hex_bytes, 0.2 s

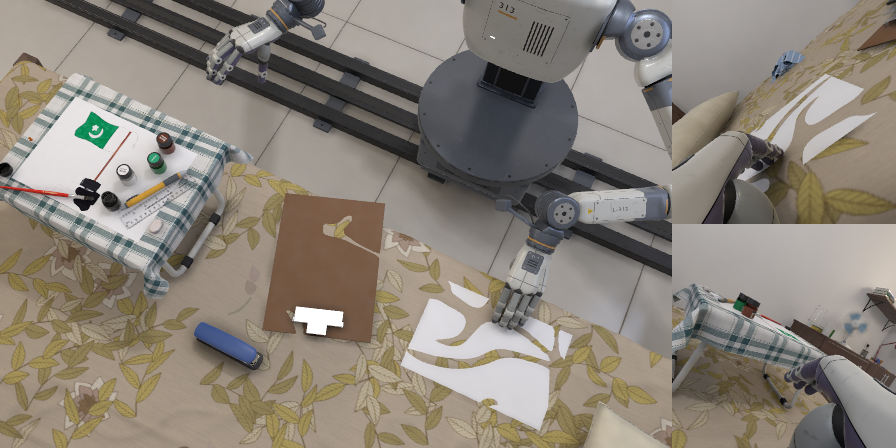R -230 1190 857, -39 81 -43, -74 -56 -37, 96, tips 15 -12 123, 21 106 124, 4 106 125, -13 107 122, -28 104 102. L 338 1364 407, -15 94 -31, 41 35 84, 96, tips 15 12 123, 21 -106 124, 4 -107 125, -13 -107 122, -28 -104 102. Camera 1876, -2 92 39, 100 2 0

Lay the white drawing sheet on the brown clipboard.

7FF80080080080080000080080080080080080080080080080080080080080080080085B81786E7FE802000800800800800800800800800800800800800800800800
